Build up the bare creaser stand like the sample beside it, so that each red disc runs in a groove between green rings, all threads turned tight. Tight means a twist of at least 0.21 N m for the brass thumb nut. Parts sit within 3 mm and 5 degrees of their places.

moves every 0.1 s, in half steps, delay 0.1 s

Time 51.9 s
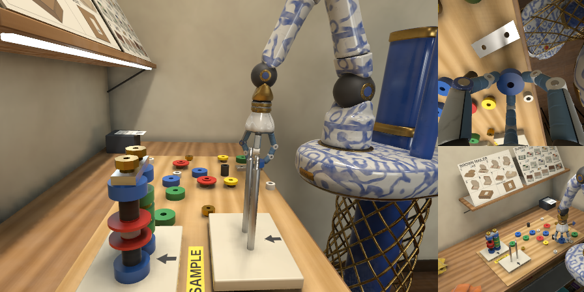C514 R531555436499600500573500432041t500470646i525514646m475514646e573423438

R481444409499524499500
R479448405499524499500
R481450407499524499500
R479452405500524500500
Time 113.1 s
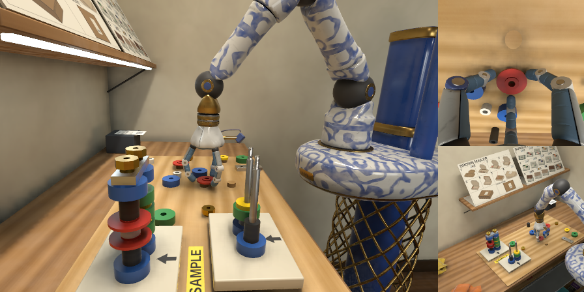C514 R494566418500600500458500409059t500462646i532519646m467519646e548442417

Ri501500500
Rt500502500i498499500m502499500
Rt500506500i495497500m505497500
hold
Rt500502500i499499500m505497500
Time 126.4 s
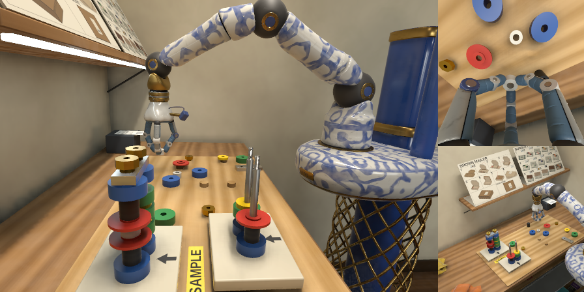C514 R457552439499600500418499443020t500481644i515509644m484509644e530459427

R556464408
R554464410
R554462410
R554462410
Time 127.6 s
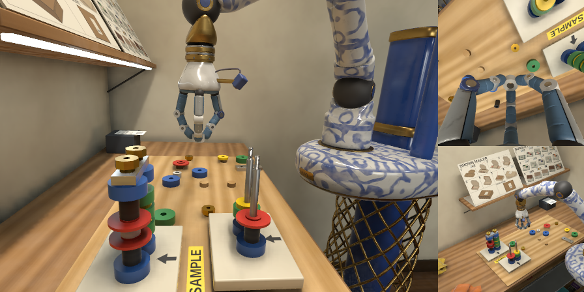C514 R492526381500600500418500443020t500481644i515509644m484509644e563437407

R551456413
R553460414e533500476
R554466410
R554476407
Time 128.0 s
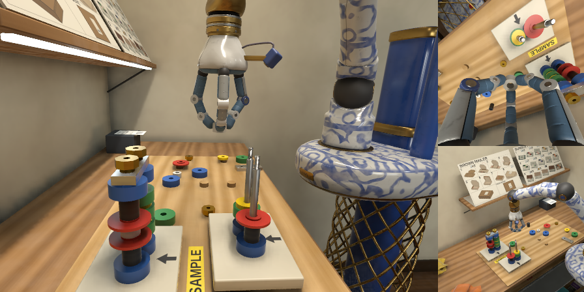C514 R503517363500600500418500443020t500481644i515509644m484509644e571435403

R553490411i487491493
R551502415
R540514435
R526520458
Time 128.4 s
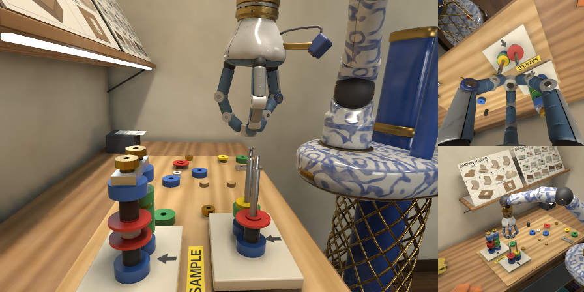C514 R514516344500600501418500443020t500481645i515508644m485509644e575438396

R510518482
R503510494
hold
hold
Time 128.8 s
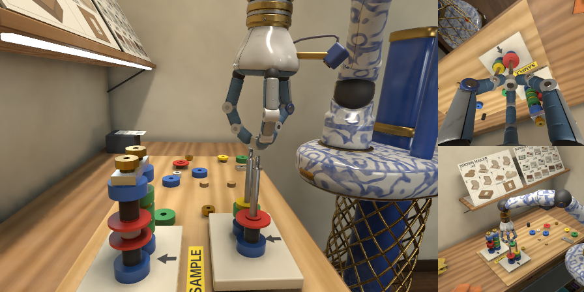C514 R517519340500600500418500443020t500481645i515508644m485509644e576440393

R500500500
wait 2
Ri486493492m514491492
R499508501
R499522501
R500532500
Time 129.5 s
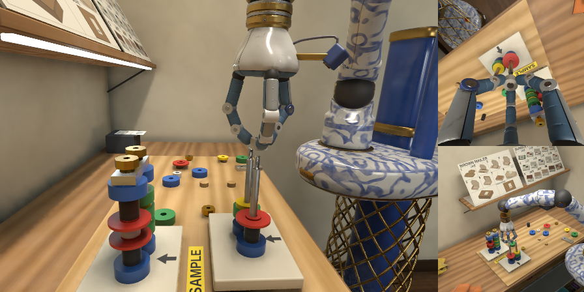C514 R516520340500600500418500443020t500481645i515508644m485509644e576440393

R501538501
R500544500
R500552500
R500564500e499518482
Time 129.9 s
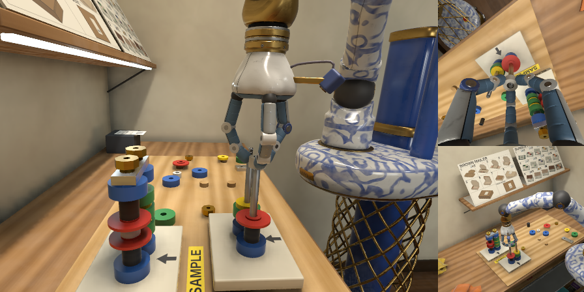C514 R516528340500600500418500443020t500481645i515509644m485508644e575442392

R501578501
R500574500
R499554501
R500530500
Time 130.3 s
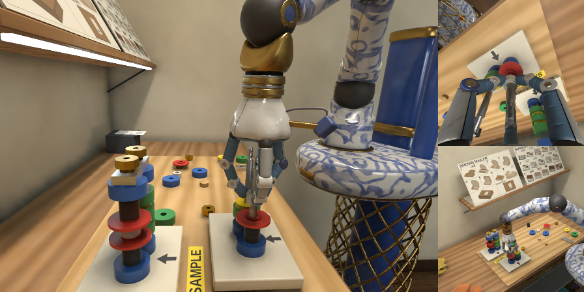C514 R516543340500600501418501443019t500481645i515509644m485508644e573447387

R501512501
hold
hold
Rt500506498i493496497m507496497
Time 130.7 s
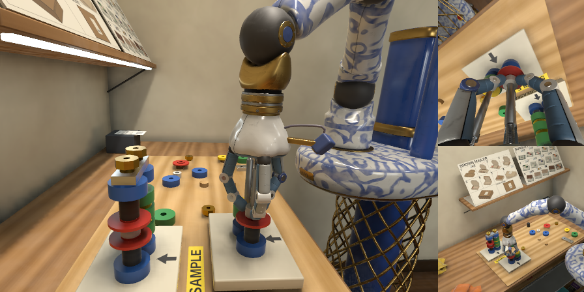C514 R516547340500600500418500443019t500481645i515509644m485508644e573448386

Rt500499500i499500500m501500500
Ri501500500m499500500
Rt500498500i501501500m499500500
Rt500498500i501501500m498501500
Rt500498500i502501500
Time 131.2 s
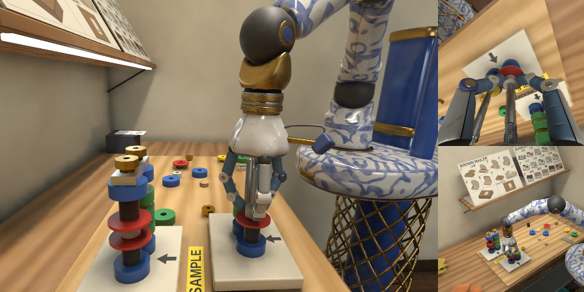C514 R516547340500600500418500443023t500479645i516510645m483509645e573448386

hold
R500498500i502501500
Rt500498501i503502501m497502501
Rt500497501i504502501m496502501
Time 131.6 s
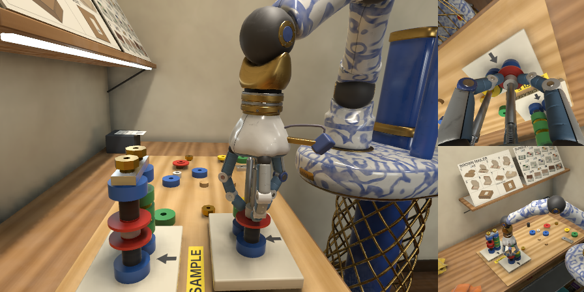C514 R516547340500600500418500443027t500477645i518511645m481510645e573448386

Rt500496501i504502501m496503501
Rt500497501m497502501
Ri502501501
hold
hold
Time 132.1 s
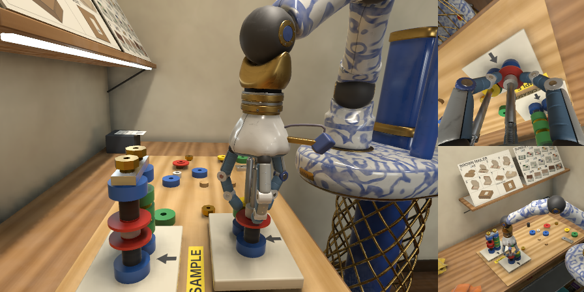C514 R516547340500600500418500443037t500473647i523513646m477513646e573448386

R500482500t500494500i506503500m495503500
R500458500t500490500i509505500m491505500
R500430500
R500410503
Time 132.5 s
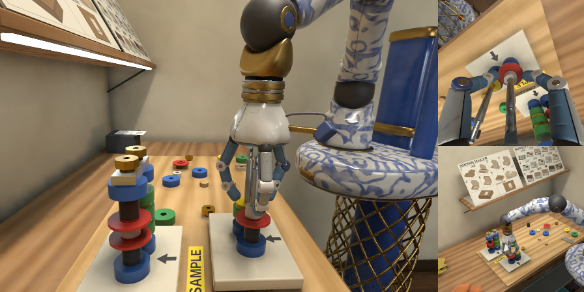C514 R516541340500600500418500443051t500466647i529516647m472516646e573446388

R501406510
R503414523
R504436552
R507456583500498500500e527452555
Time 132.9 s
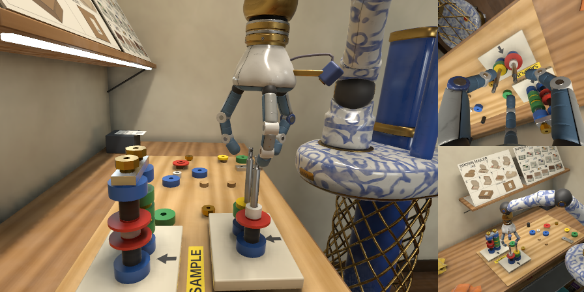C514 R517522344500600500418500443057t500463647i532518647m468518646e576439394

R507480603
R508500608501498499500
R507516609
R507524609501498499500
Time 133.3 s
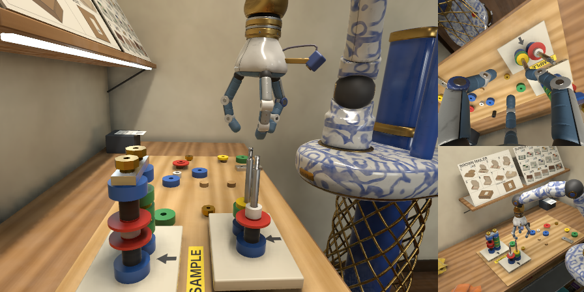C514 R518519365500600499419500442057t500463647i532518647m468518646e581429407

R508530608
R507532606503498500500
R507532606
R507532606501498499500
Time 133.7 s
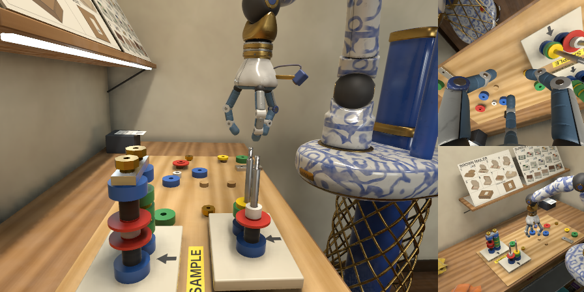C514 R519526388500600500420500441058t500463647i532518647m468518646e583424419

R507532606500498500500
R505530605
R505528605503498500500
R507528606
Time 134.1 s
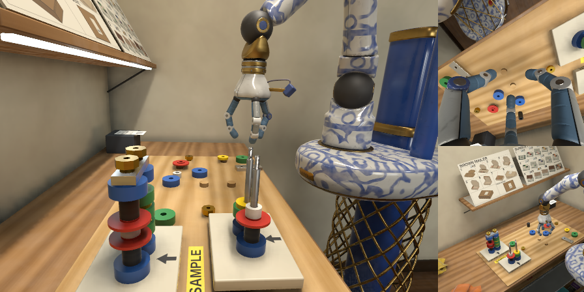C514 R521532410500600499420499440058t500463647i532518647m468518646e584421428

R507526609501498499500
R507524606
R507524606501498501500
R507524606e482502507
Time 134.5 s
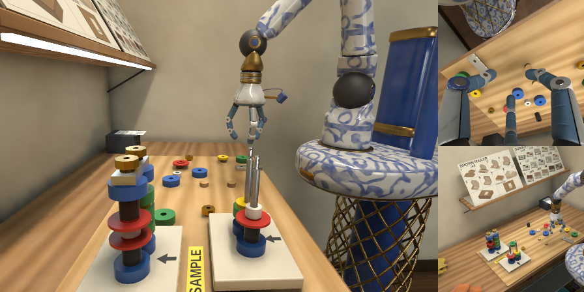C514 R522538433500600499421500438058t500463647i532518647m468518646e582421434

R505522608503498500500e472506503
R504524606
R505526605501498499500
R505530605
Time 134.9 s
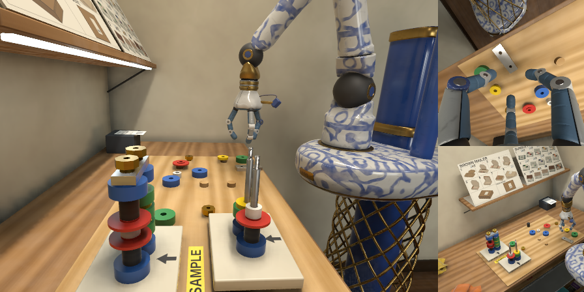C514 R523543456500600499422500437058t500463647i532518647m468518646e577421436

R505540596
R507548583501498501500
R503546554
R501540527
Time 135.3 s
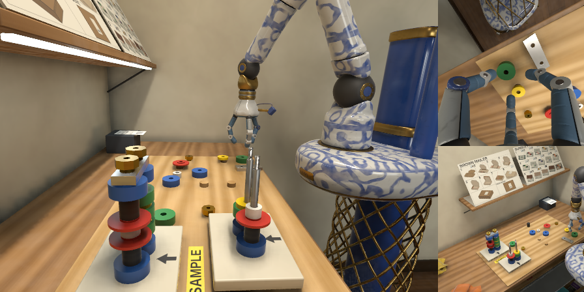C514 R524552475500600499423499436058t500463647i532518647m468518646e564426441

R500528508
R501514501
R500504500
hold
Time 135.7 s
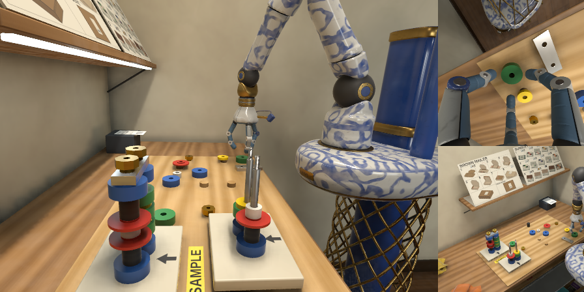C514 R525557478500600500423500436058t500463647i532518647m468518646e558429444

hold
hold
R500510500
R497524500
R497536500
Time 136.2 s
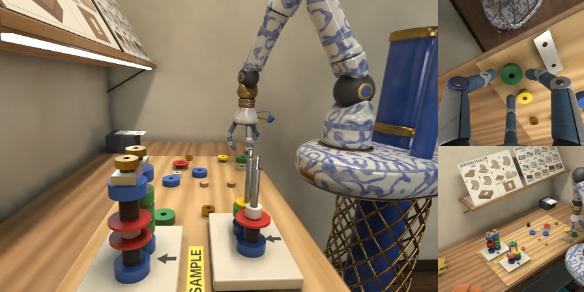C514 R524559477500600500423500436058t500463647i532518647m468518646e558429444

R497540500t500502500i498499500m502499500
R500534500t500503499i496498499m503498499
R500522500t500508498i489494497m510495498
R500510500t500502500i498499500m501499500
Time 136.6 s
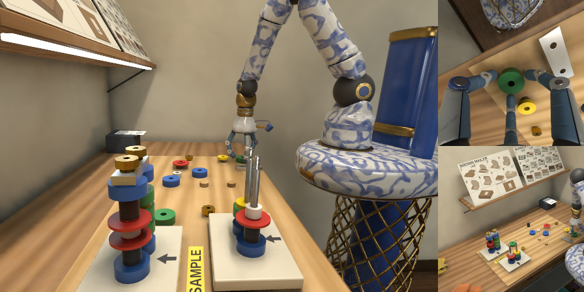C514 R524566477500600500423500436053t500465646i530517646m470517646e552433446

R500502500t500506499i493496498m507496498e496504493
Rt500497502i504503502m496502502e497502492
Rt500498501i503502501m498502501
Rt500504499i495497499m505497499
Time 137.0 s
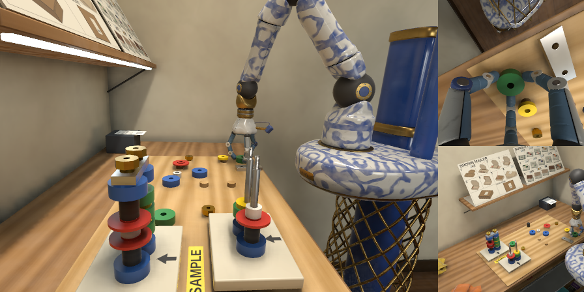C514 R524567477500600500423500436047t500468646i527516646m472516646e550434446

Rt500513496i484491494m515491494
R500500500t500517494i478487491m521488491
Ri481489492
hold
hold
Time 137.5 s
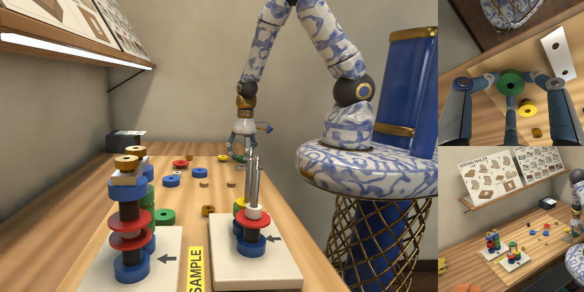C514 R524567477500600500423500436042t500470646i524514646m475514645e550434446

R500480500
R500460497
R500446483500496500500
R497438463501490499500
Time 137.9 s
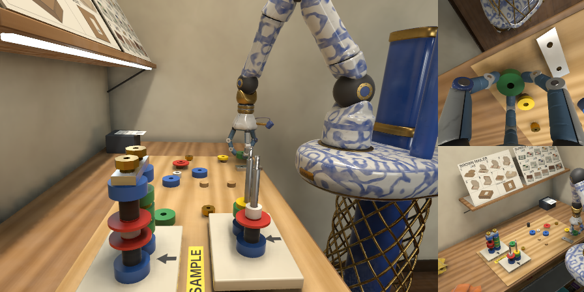C514 R524562477500600500423499436042t500470646i524514646m475514645e553432444

R495440438501484499500
R493448417500480500500
R493456405500478500500
R492460401499478499500
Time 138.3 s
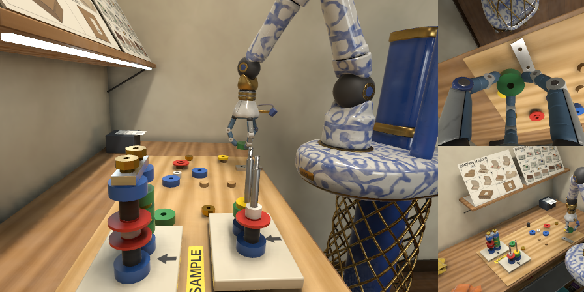C514 R523550463499600500432500427042t500470646i524514646m475514645e567425437

R493462400499478499500
R492464401500478500500
R492462398499478501500
R493462400497478500500
